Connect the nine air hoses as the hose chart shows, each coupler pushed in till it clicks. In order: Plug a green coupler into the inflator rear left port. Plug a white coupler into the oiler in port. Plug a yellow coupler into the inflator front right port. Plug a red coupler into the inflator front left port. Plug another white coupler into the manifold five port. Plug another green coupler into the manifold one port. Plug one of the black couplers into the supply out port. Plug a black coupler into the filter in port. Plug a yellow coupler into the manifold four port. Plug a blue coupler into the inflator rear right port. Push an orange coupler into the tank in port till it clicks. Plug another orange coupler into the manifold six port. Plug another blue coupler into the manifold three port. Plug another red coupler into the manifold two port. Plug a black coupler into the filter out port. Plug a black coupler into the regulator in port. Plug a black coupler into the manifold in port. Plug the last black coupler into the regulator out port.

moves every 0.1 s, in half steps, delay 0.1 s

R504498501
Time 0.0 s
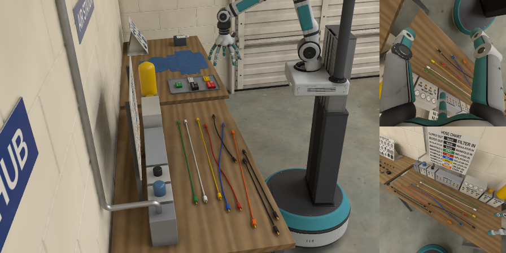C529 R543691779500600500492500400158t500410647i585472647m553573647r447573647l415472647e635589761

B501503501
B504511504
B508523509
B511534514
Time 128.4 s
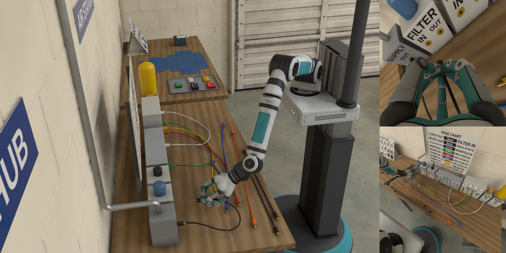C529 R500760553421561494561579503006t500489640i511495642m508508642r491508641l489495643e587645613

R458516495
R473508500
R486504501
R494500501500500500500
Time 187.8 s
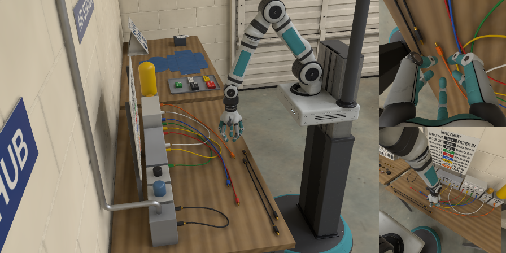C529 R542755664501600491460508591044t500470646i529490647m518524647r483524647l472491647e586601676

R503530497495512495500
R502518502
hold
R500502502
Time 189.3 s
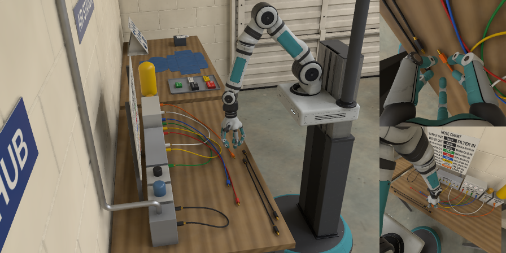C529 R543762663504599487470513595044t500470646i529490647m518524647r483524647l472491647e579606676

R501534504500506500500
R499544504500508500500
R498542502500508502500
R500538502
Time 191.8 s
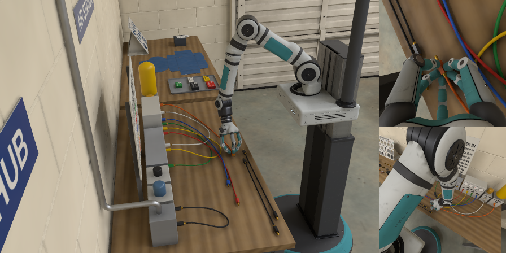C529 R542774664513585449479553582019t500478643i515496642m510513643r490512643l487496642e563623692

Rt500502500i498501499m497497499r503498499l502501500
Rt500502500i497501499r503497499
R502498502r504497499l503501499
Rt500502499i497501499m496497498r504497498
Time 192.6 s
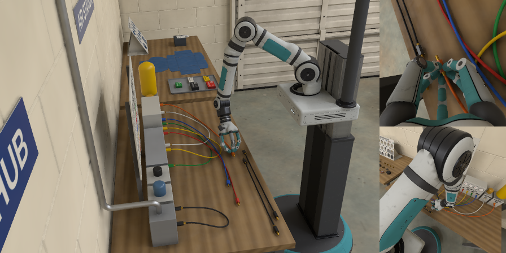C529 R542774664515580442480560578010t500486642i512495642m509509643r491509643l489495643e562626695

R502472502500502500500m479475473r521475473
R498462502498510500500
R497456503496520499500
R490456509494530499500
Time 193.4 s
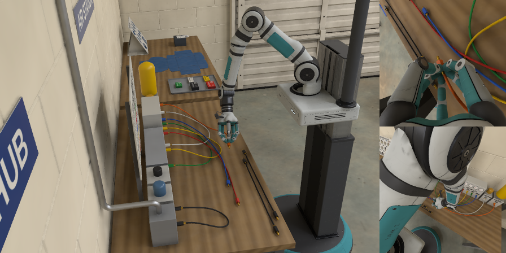C529 R537759666496577436505564577007t500488641i511495643m509507642r492507642l489495643e571615698

R447488527489554498500
R443494529489554498500
R441496530489552498500
R439498530487552499500
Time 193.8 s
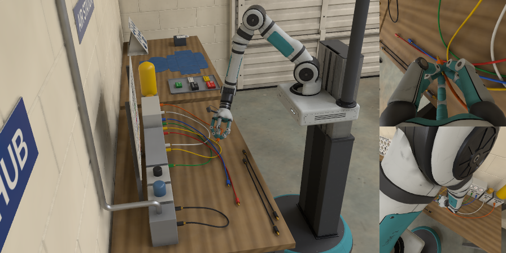C529 R525756672472572437535569564007t500488641i511495643m509507642r492507642l489495643e573614702

R437500529488554501500
R433500532488554501500
R431500530488552501500
R425502530486552501500
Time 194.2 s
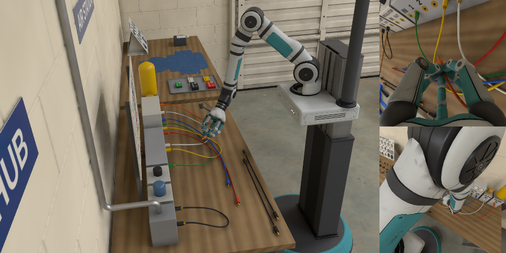C529 R510756679449567446556573539007t500488641i511495643m509507642r492507642l489495643e570617704

R420504527486552503500
R416512519484552504500
R414518511484550504500
R419524504488542503500
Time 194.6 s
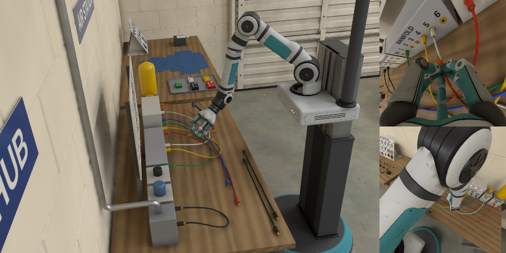C529 R492758685431561462564577507006t500488641i511495643m509507642r492507642l489495643e565622701

R430524498493530504500
R445522494495516503500
R460516495
R474510496
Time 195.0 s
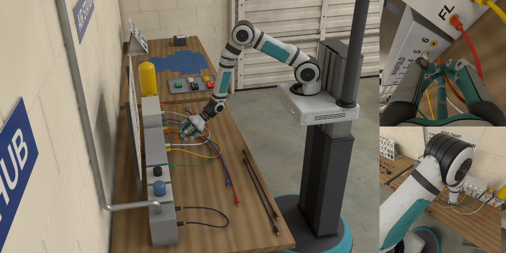C529 R476763686423558474562577487006t500488641i511495643m509507642r492507642l489495643e559631696

R487504497
R496502499
hold
hold
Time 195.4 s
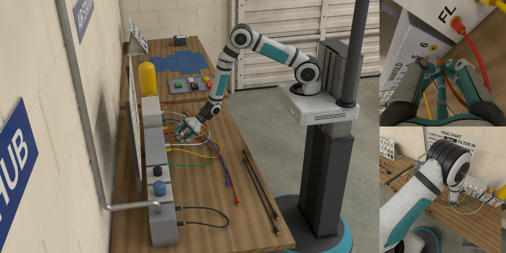C529 R472765685422557474562578487006t500488641i511495643m509507642r492507642l489495643e557634696

R500498500
R494496499497504505500
R485496499494506510500
R482496500492508512500
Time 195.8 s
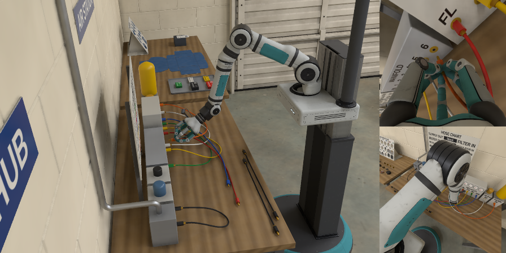C529 R471764685421555475560579484006t500488641i511495643m509507642r492507642l489495643e557634695

R484496500494508512500
R485496499498504509500
R489500496
R493502495
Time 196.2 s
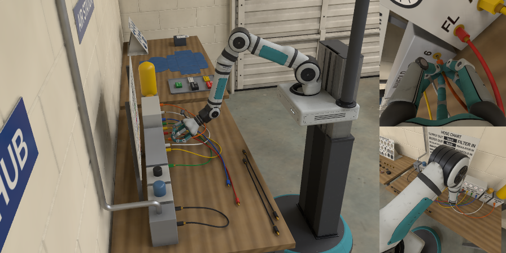C529 R467764685416549476553582480006t500488641i511495643m509507642r492507642l489495643e555638695

R497502497
R497500497
R497500497
R496500499
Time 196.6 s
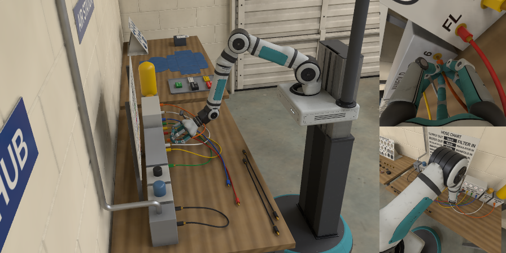C529 R466765684416549476553582480006t500488641i511495643m509507642r492507642l489495643e554639694

R494498501
R492498500
R492496500
R492496502
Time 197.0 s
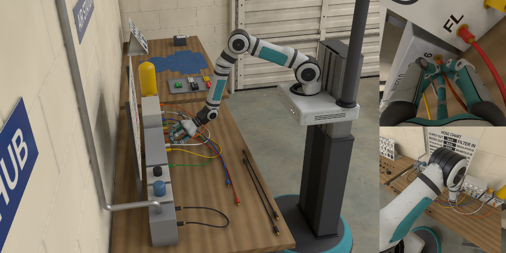C529 R464765684416549476554582480006t500489641i511495643m509507642r492507642l489495643e554639694

R494496501
hold
hold
R492498500
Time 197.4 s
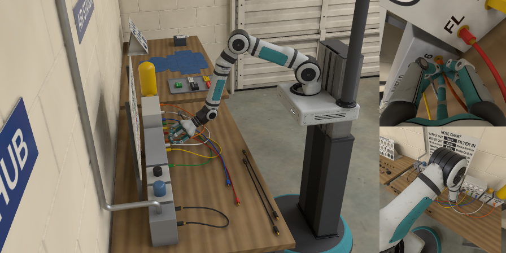C529 R464765684416549476554582480006t500489641i511495643m509507642r492507642l489495643e554640694

R485498497
R481496496
R477496497
R475494498
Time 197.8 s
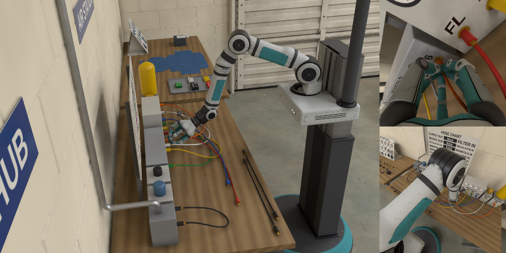C529 R463765684416549476554582480006t500489641i511496643m509508642r492507642l489496643e553640693

R473494498
R479494499
R479494499498502502500
hold
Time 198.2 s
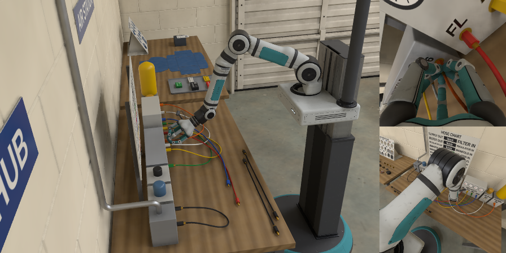C529 R462765684417550476554581480006t500489640i511496643m509508642r492507642l489496643e553640693

R477494497
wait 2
R490494500t500514490i473510477m481478477r518478477l527510476
R500496502t500501498i489504491m491492491r509492491l511504491
R507498503t500487505i509498502m504510502r496510502l490498502
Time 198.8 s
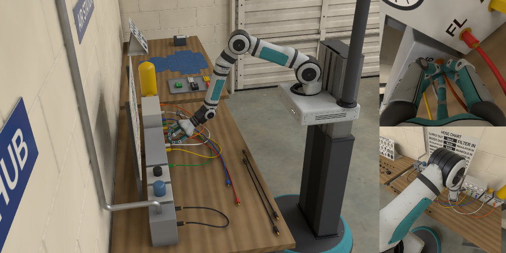C529 R462765684417550476554581479006t500489640i511496643m509508642r492507642l489496643e553640693

R511494504t500482506i517496504m509517504r491517504l482495504
R528482504t500480506i519495505m510518505r490519505l480494505
R542468505500498500500t500490502i513496503m507512503r492512503l487496503
R553448508498494498500t500498500i505498501m502504501l495499501
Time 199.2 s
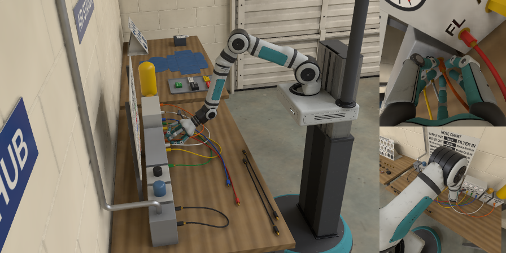C529 R464763684416549476554582479037t500472646i524492646m516521646r485521646l476492646e554638694

R561434506495490495500r499500500l500500499
R570428490493480487500t500501500i499500500m499499500l501500500
R575436468494468481500r501499500
R575458442497458478500
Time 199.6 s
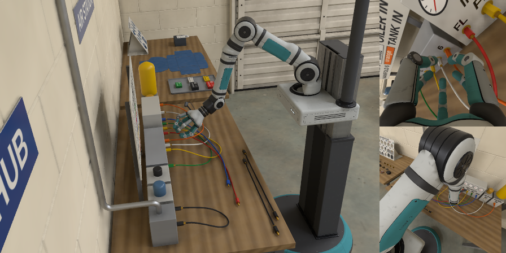C529 R477751684420552468559579481045t500470646i529490647m518525647r482525646l471491646e563624697

R568482421500454475500
R562498412504452474500
R557504411509452477500
R556506413514452480500
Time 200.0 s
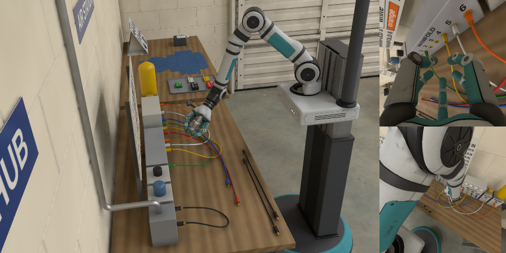C529 R492746668444563447574568503044t500470646i528491647m518525647r482525646l471491647e571614694

R552504414518452481500
R551504417523452484500
R551504418524452488500
R550504421525454492500
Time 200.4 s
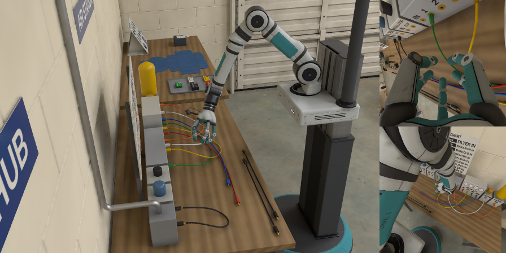C529 R503747652469575441576556532044t500470646i528491647m518525647r482525646l471491647e572611684

R548504423528454496500
R546504424529454500500
R548502423527456502500
R548502425528456504500
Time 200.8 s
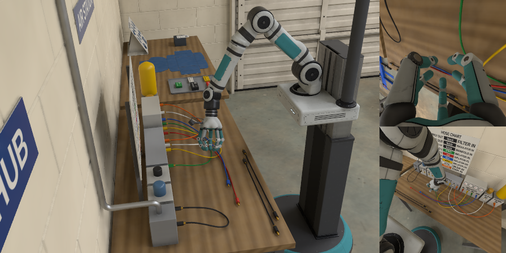C529 R515749633494588453558541570044t500470646i528491647m518525647r482525646l471491647e575610672

R548504425528456508500
R547508428527456510500
R547514430525456511500
R541524439523462511500
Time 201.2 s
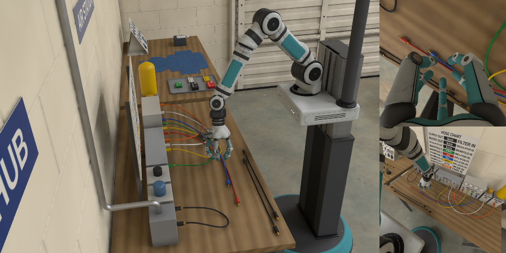C529 R525751617501596472530526592044t500470646i528491647m518525647r482525646l471491647e580609659

R532532452519468510500
R520536473512480506500
R512536489505490503500
R504526499
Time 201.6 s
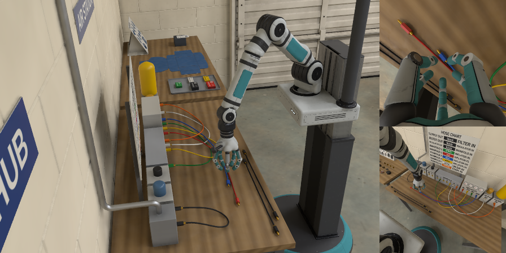C529 R531757606500599486507514599044t500470646i528491647m518525647r482525646l471491647e581613648

R502514502
hold
R502500502
hold
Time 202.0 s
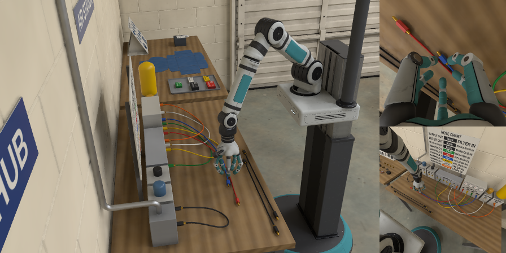C529 R532762606500599487504513599044t500470646i528491647m518525647r482525646l471491647e580615646

hold
hold
R500512490500502500500
R499528476500504500500
R497536468500504500500
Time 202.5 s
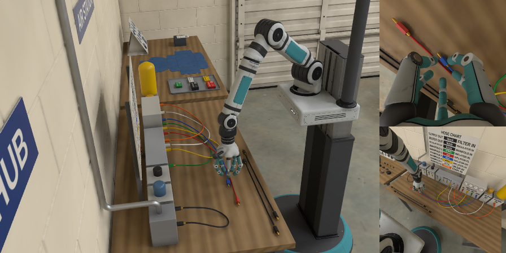C529 R532764604499599487506513599044t500470646i528491647m518525647r482525646l471491647e579616645

R496534472500504500500
R500532484
R501530496
R495518503
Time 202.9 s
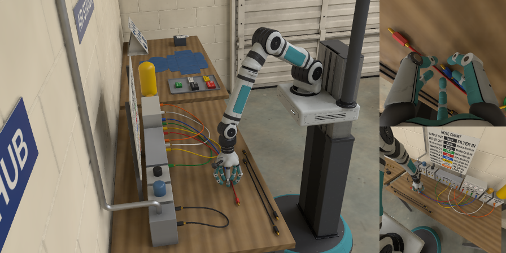C529 R531772599500599487508513599044t500470646i528491647m518525647r482525646l471491647e576623640

R487506505
R472500504
R462496505
R474486504
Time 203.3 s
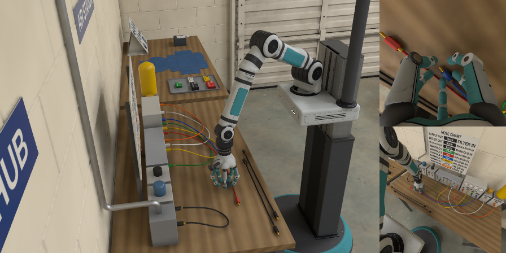C529 R527774599500599487508513599044t500470646i528491647m518525647r482525647l471491647e574626640

R491474506
R507462523
R511454540
R511456539
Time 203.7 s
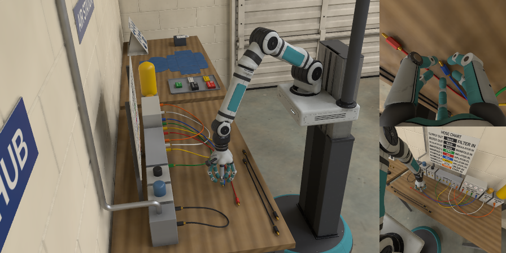C529 R525768602499599487508513599044t500470646i528491647m518525647r482525647l471491647e574624642

R508466527
R505480513
R503492505
R500496502
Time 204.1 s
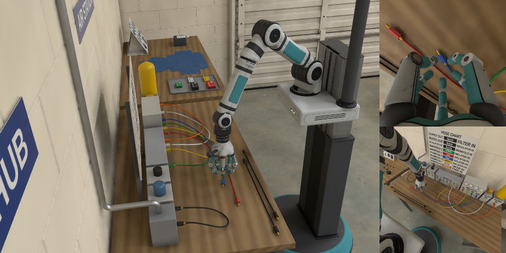C529 R526762607499599487508513599044t500470646i528491647m518525647r482525647l471491647e577617647

hold
hold
hold
R503516503500504500500
R505534503500510500500
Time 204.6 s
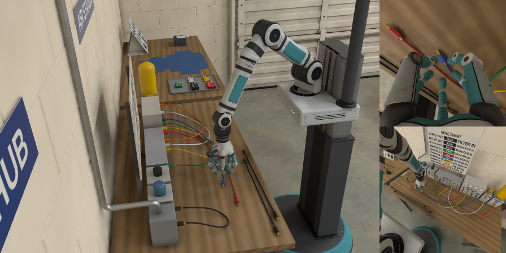C529 R526762607499599487508513599044t500470646i528491647m518525647r482525647l471491647e577617647

R505544503500512502500
R504542501500510502500
R504538501
R502532502498502500500
